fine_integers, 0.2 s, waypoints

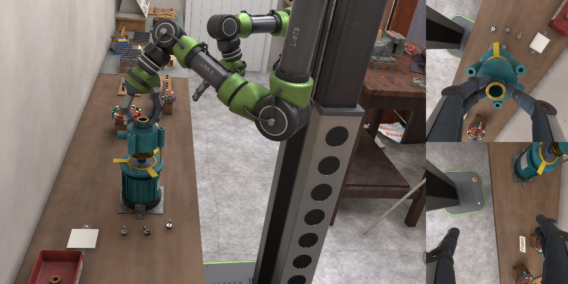R 152 -162 1040, 28 11 -95, 96 -4 28, 126, tips 0 -75 146, 12 74 147, -12 74 147. L 387 18 1067, 0 0 -100, 95 32 0, 21, tips 0 20 144, 12 -18 146, -12 -19 147. Base. Camera 388 1026 1607, -17 -85 -51, -99 14 9
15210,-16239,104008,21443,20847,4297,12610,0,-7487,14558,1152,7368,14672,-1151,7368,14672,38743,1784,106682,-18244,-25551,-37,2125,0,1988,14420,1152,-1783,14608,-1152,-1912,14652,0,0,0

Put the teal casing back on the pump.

15190,-16287,104004,21441,20846,4295,12610,0,-7483,14560,1152,7361,14675,-1151,7361,14675,38737,1745,104363,-18245,-25573,-27,713,0,-796,13030,1151,517,13606,-1152,588,13552,-14,-34,1
